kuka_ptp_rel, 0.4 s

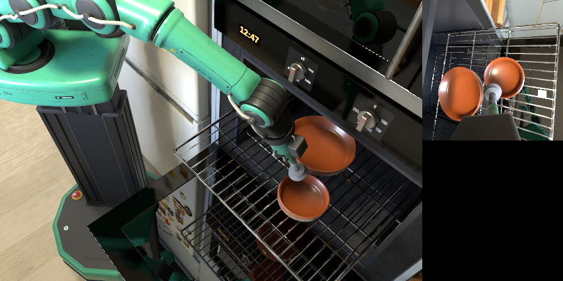R joints -69 58 6 53 19 44 3, 250 657 72, -9 39 -92, 80 -52 -30, 40. Torso joints 895. Camera 720 491 800, -60 -4 -80, -8 100 0

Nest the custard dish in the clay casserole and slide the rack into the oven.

PTP_REL {A1 1.16, A2 3.86, A3 -2.57, A4 -4.62, A5 -7.17, A6 5.75, A7 9.57}
